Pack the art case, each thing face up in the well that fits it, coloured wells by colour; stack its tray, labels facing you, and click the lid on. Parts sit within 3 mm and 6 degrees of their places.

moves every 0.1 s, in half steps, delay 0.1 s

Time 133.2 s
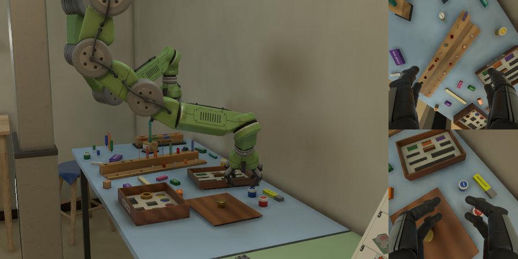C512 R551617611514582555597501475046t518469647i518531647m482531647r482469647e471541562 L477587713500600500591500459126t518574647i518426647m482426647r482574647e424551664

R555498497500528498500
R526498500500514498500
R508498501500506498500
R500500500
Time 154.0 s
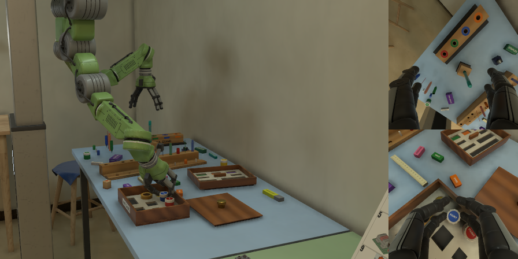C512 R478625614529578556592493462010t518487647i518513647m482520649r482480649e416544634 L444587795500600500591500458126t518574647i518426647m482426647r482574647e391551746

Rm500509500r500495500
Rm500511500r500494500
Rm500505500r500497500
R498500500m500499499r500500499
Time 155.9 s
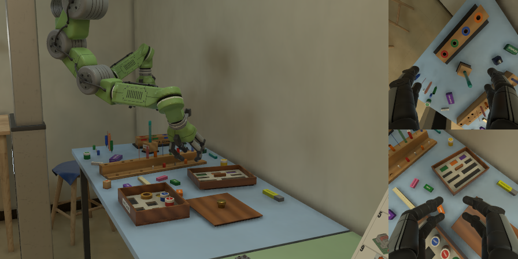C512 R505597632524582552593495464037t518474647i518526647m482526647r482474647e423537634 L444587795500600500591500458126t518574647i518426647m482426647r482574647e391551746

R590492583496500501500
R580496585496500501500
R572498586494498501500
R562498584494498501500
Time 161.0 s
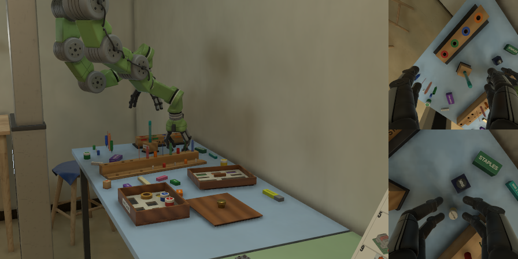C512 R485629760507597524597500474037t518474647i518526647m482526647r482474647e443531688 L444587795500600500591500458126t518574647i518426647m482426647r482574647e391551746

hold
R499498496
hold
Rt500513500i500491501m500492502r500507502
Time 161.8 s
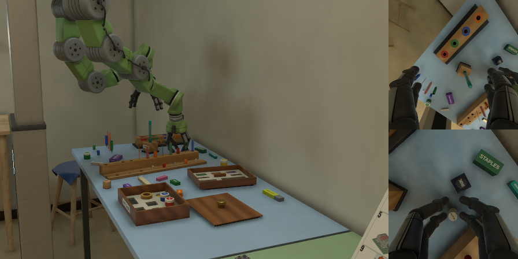C512 R485630760507597524597500474015t518486647i518517647m482517648r482482649e443531688 L444587795500600500591500458126t518574647i518426647m482426647r482574647e391551746

Rm500489497r500512497
Rm500487497r500513497
Rm500486496
Rr500512496
hold
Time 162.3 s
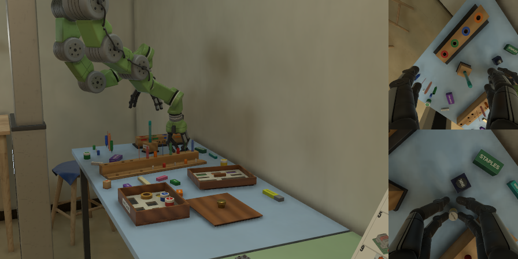C512 R485629760507597524597499474011t518487647i518513647m482515649r482484649e443531688 L444587795500600500591500458126t518574647i518426647m482426647r482574647e391551746

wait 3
R498502498
hold
hold
R498496498
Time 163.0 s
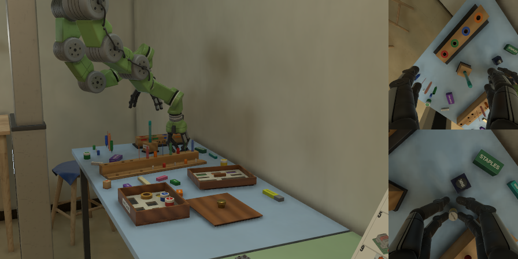C512 R485630760507597524597499474011t518487647i518513647m482515649r482484649e444531688 L444587795500600500591500458126t518574647i518426647m482426647r482574647e391551746

R498486498
R498462498
R498438498
R502420490502498500500
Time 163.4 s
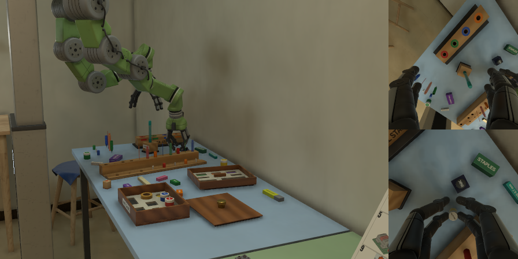C512 R485623760507597524597499474011t518487647i518513647m482515649r482484649e441531685 L444587795500600500591500458126t518574647i518426647m482426647r482574647e391551746

R510412477
R526406451502496500500
R542406424502492500500e495496441
R552408397502488500500
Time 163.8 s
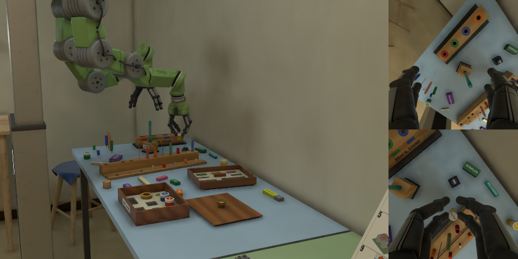C512 R490603750507596527597500477010t518487647i518513647m482515649r482484649e439529673 L444587795500600500591500458126t518574647i518426647m482426647r482574647e391551746

R557412383502488500500
R554424377502488500500
R548438376500488500500
R541464377500486500500
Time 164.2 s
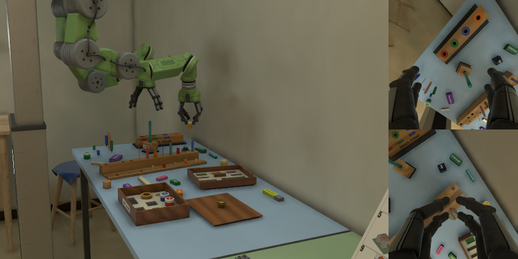C512 R501587725504596529599500486010t518487647i518513647m482515649r482484649e437527659 L444587795500600500591500458126t518574647i518426647m482426647r482574647e391551746

R537484376502486500500
R530496375502486500500
R525498376502488498500
R519500377502488500500
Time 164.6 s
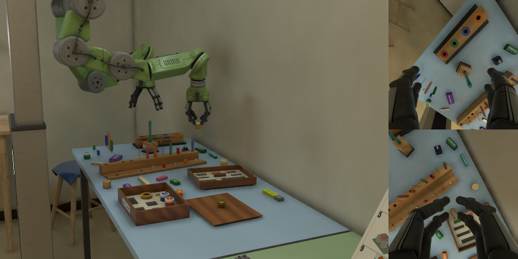C512 R508584699502595532600499496010t518487647i518513647m482515649r482484649e435527649 L444587795500600500591500458126t518574647i518426647m482426647r482574647e391551746

R513502379502488500500
R507500380502486500500
R498500380502486500500e496506471
R494500380502488500500e496506473
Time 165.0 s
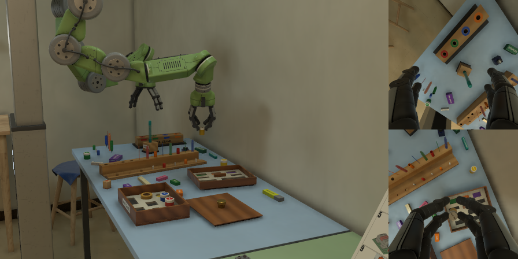C512 R509584671498594534600499507010t518487647i518513647m482515649r482484649e434528642 L444587795500600500591500458126t518574647i518426647m482426647r482574647e391551746

R488502379502488500500e496500473
R482500380502488500500e498496473
R476500381502486500500e498498475
R470500382502486500500e500500474
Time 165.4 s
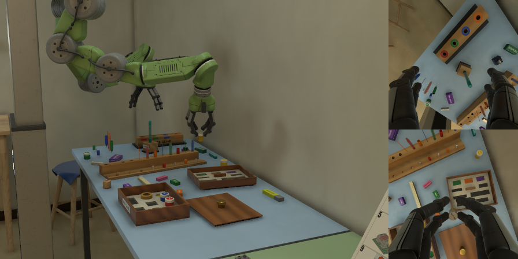C512 R506584648496593536599499515010t518487647i518513647m482515649r482484649e432527636 L444587795500600500591500458126t518574647i518426647m482426647r482574647e391551746

R464502383500488502500
R458512382500488502500
R454526381502486502500
R445550384502486502500
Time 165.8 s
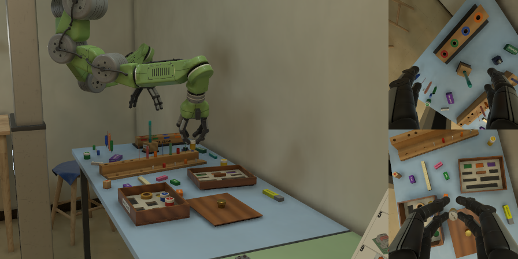C512 R496588620491592538597499526010t518487647i518513647m482515649r482484649e432528631 L444587795500600500591500458126t518574647i518426647m482426647r482574647e391551746

R441570384502488500500
R435584383502488500500
R431590386500488502500
R433584398500488502500
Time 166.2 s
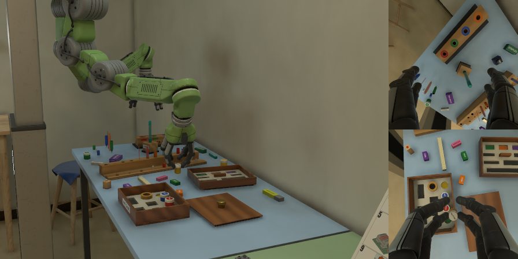C512 R484604599487591539594499533010t518487647i518513647m482515649r482484649e433535622 L444587795500600500591500458126t518574647i518426647m482426647r482574647e391551746

R440568416500490502500
R458544443498494500500
R476524470498496500500
R490508488
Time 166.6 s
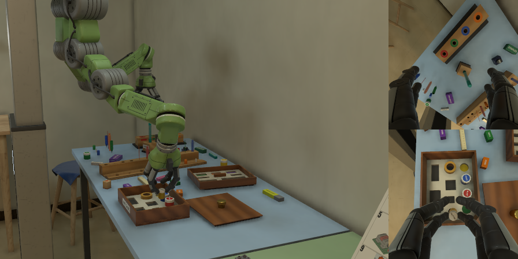C512 R475614586485591540592499538010t518487647i518513647m482515649r482484649e434539616 L444586795500600500591500458126t518574647i518426647m482426647r482574647e391551746

R494502497
hold
hold
hold
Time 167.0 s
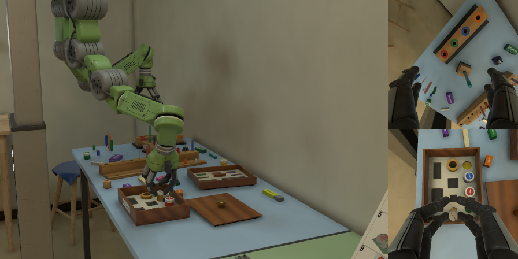C512 R475614585485591539592499538010t518487647i518513647m482515649r482484649e434539616 L444586795500600500591500458126t518574647i518426647m482426647r482574647e391551746

hold
hold
R498498502
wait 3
R498502502
R498508502
R500522500
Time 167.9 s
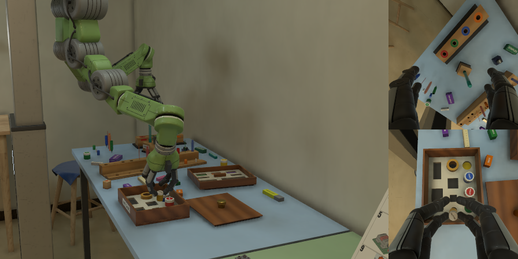C512 R475615586485591539592499538010t518487647i518513647m482515649r482484649e433539616 L444586795500600500591500458126t518574647i518426647m482426647r482574647e391551746

R500534500
R500540500
R498540500
R498528500
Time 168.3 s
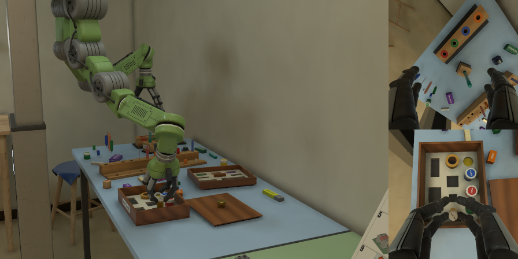C512 R475622586484591539592499539010t518487647i518513647m482515649r482484649e435542615 L444586795500600500591500458126t518574647i518426647m482426647r482574647e391551746

R498514500
R498504498
R498502500
R498500498
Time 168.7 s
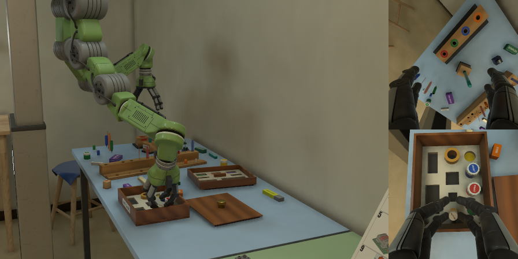C512 R475626585484591539592499538010t518487647i518513647m482515649r482484649e436542614 L444586795500600500591500458126t518574647i518426647m482426647r482574647e391551746

R500500498498500498500
R500500500494500497500
R497502504492500497500
R495504505490500496500
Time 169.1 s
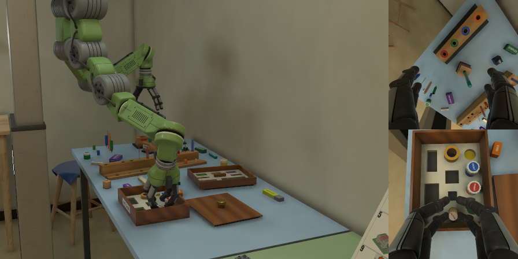C512 R475626585486592536592499539010t518487647i518513647m482515649r482484649e434543616 L444586795500600500591500458126t518574647i518426647m482426647r482574647e391551746

R495502505489500494500
R495500505
hold
hold
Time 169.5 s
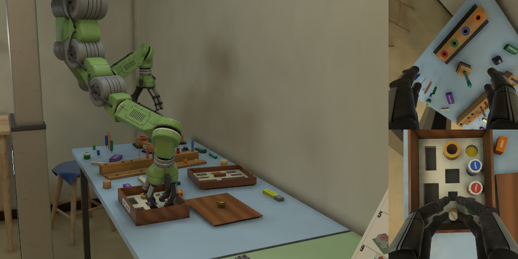C512 R475627586488594531592499539010t518487647i518513647m482515649r482484649e431545619 L444587795500600500591500458126t518574647i518426647m482426647r482574647e391551746

hold
Rt500499500m500503500r500494500
Rm500505500r500491500
Rm500506500r500490500
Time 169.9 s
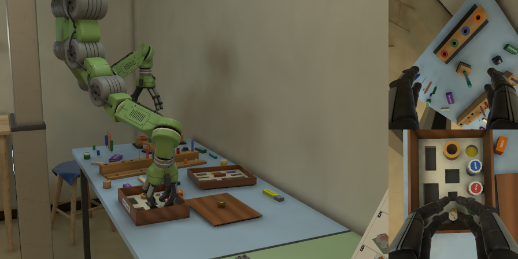C512 R475627586488594531592499539011t518486647i518513647m482516649r482481649e431545619 L444586795500600500591500458126t518574647i518426647m482426647r482574647e391551746

Rm500503500r500495500
Rm500501499r500501499
Rm500499498r500504498
Rm500500498
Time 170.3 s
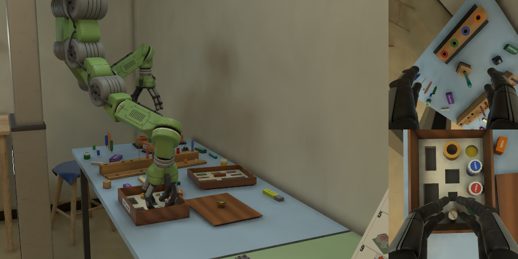C512 R475627586488594531592499539011t518486647i518513647m482519649r482476649e431545619 L444586795500600500591500458126t518574647i518426647m482426647r482574647e391551746

hold
Rr500501499
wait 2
R498492500t500493500i500508500m500501500
R500482500t500488500i500513500m500507500r500494500
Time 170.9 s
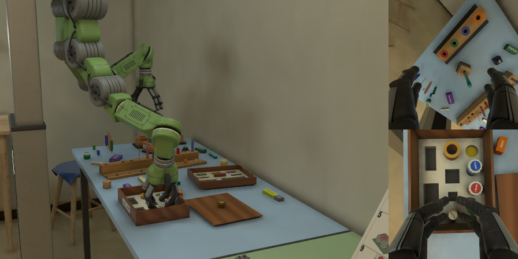C512 R475626586488594531592499539014t518484647i518514647m482520647r482479647e431545619 L444586795500600500591500458126t518574647i518426647m482426647r482574647e391551746

R500466502500498500500t500484500i500518500m500512500r500489500e495498507
R499454508500494500500t500484500i500517500m500515500r500486500
R504458529502482502500
R510468552506466503500
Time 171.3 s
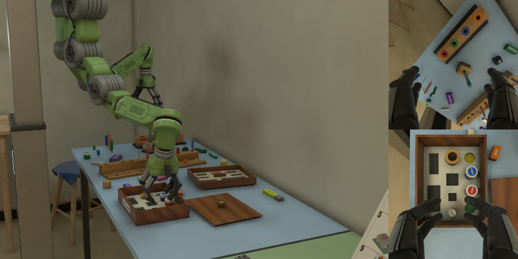C512 R476618588486594530590499544052t518465647i518533647m482533647r482467647e430543622 L444586795500600500591500458126t518574647i518426647m482426647r482574647e391551746

R516484577507446505500
R521496598507432507500
R524500609509426509500r500499500
R523500613509424509500
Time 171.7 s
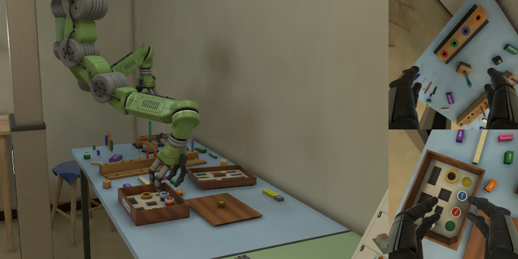C512 R480616608468592524560500580056t518464647i518536647m482536647r482464647e433543628 L444587795500600500591500458126t518574647i518426647m482426647r482574647e391551746

R523500611507426509500
R521500611504426511500
R519506598502434510500
R515512583503446509500
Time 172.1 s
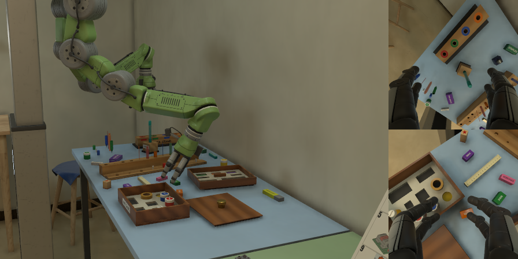C512 R484617630452588504510501600056t518464647i518536647m482536647r482464647e440542636 L444587795500600500591500458126t518574647i518426647m482426647r482574647e391551746

R510516552501466504500
R504514525502484500500
R501510508502494500500
hold
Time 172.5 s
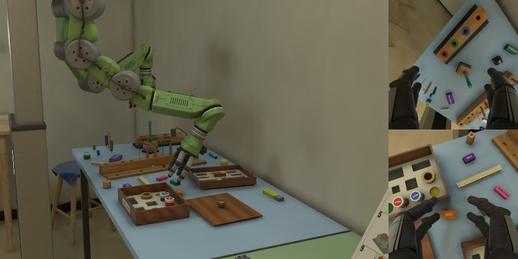C512 R485620638450587496493501600056t518464647i518536647m482536647r482464647e443543640 L444587795500600500591500458126t518574647i518426647m482426647r482574647e391551746

hold
hold
hold
Rt500519500i500490501m500487500r500485500
Rt500518500i500491501
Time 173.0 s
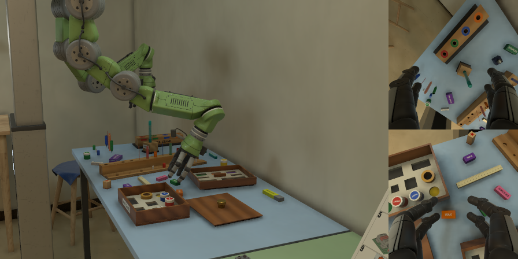C512 R486620638450587496493500600055t518464647i518535647m482535647r482464647e443543640 L444587795500600500591500458126t518574647i518426647m482426647r482574647e391551746

Rt500518500i500490501
Rt500510499i500489500
Ri500489500
Ri500488499
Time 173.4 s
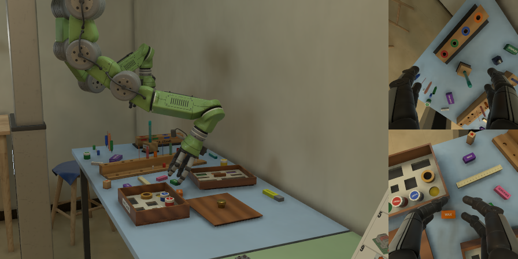C512 R486620638450587496493500600021t518486647i518523648m482523647r482450647e443543640 L444587795500600500591500458126t518574647i518426647m482426647r482574647e391551746

Ri500492499
hold
hold
R498508500
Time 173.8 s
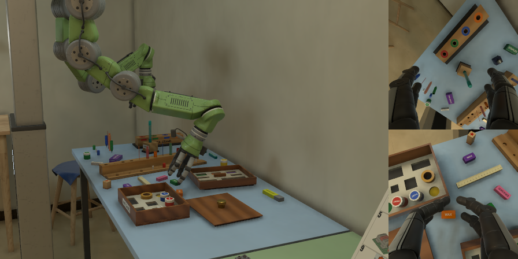C512 R486620638450587496493500600010t518487646i518513647m482523647r482449647e443543640 L444587795500600500591500458126t518574647i518426647m482426647r482574647e391551746

R498520498
R498538498500498500500
R501552496
R500544498
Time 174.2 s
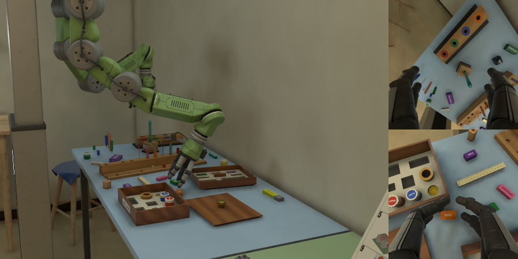C512 R486626638450586496492500600010t518487646i518513647m482523647r482449647e446545640 L444587795500600500591500458126t518574647i518426647m482426647r482574647e391551746

R500526498
R498512500
hold
hold
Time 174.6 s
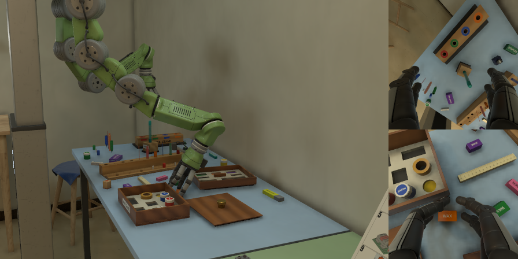C512 R486632637450586496492500600010t518487646i518513647m482523647r482449647e447546639 L444587795500600500591500458126t518574647i518426647m482426647r482574647e391551746

hold
Rm500492500r500510500
Rm500492501r500517500
Rm500491500r500516500
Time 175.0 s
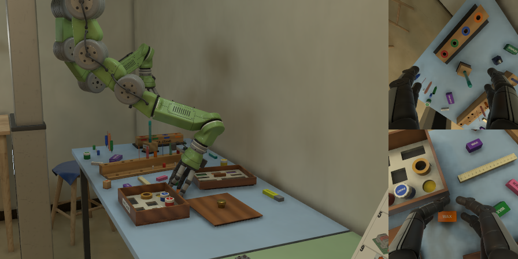C512 R486632637450587496492500600010t518487646i518513647m482520647r482454647e447546640 L444587795500600500591500458126t518574647i518426647m482426647r482574647e391551746

Rm500490499r500513500
Rm500489498r500511500
Rm500488498r500514499
Rm500488497
Rr500514498
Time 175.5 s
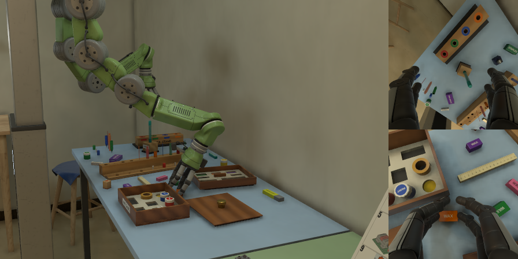C512 R486632637450587496492500600010t518487646i518513647m482515649r482464648e447546640 L444587795500600500591500458126t518574647i518426647m482426647r482574647e391551746

hold
Rm500488496
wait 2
R498494500
R498486500
R498468500500498500500
R499448504500496500500e486494502
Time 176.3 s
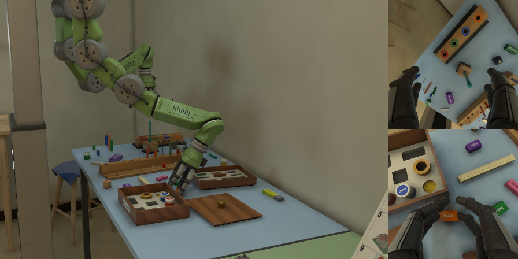C512 R486630637450587496492500600010t518487646i518513647m482515649r482464648e445545640 L444587795500600500591500458126t518574647i518426647m482426647r482574647e391551746

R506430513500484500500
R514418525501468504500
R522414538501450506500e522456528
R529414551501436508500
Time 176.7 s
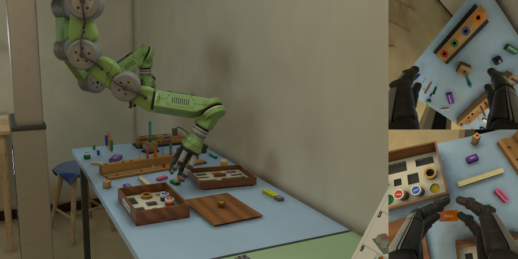C512 R488614641451586488475500597010t518487646i518513647m482515649r482464648e445540643 L444587795500600500591500458126t518574647i518426647m482426647r482574647e391551746

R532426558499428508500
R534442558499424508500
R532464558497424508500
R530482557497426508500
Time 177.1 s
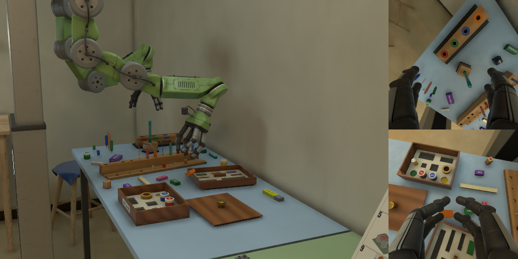C512 R496600652460584462429498570010t518487646i518513647m482505646r482476646e448535653 L444587795500600500591500458126t518574647i518426647m482426647r482574647e391551746

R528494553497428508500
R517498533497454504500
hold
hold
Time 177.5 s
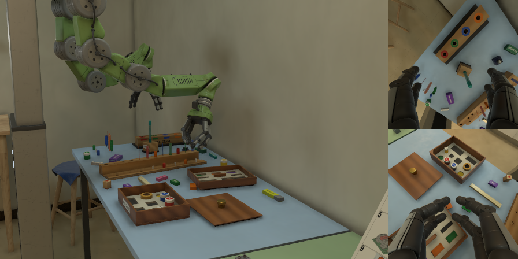C512 R501599661476581446407496535009t518487646i518513647m482503645r482477646e448538659 L444587795500600500591500458126t518574647i518426647m482426647r482574647e391551746

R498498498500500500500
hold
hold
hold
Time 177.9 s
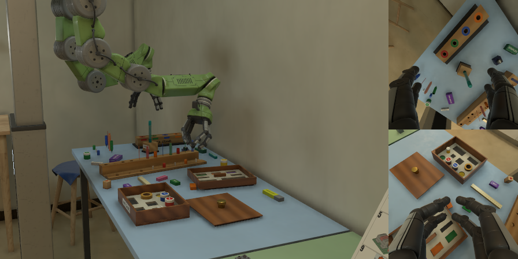C512 R501599661476581446406496535009t518487646i518513647m482503645r482477646e448538659 L444587795500600500591500458126t518574647i518426647m482426647r482574647e391551746

hold
Rt500497500i500503500m500504501r500498501
Rt500483501i500509500m500507500r500490501
Rt500475503i500516503m500507499
Rt500473502i500517503m500508499
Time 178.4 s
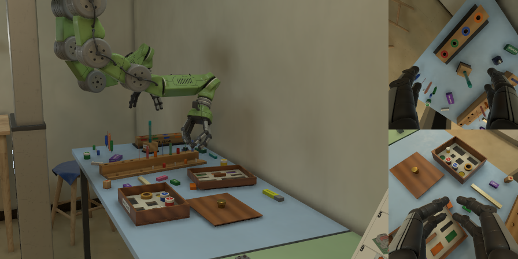C512 R501599661476581446407496535025t518477647i518518647m482507646r482472647e448538659 L444587795500600500591500458126t518574647i518426647m482426647r482574647e391551746

Rt500473500i500517503m500510501
Rt500473497i500518501m500511501
Rt500473494i500518500m500512501
Rt500479495i500518499m500512501
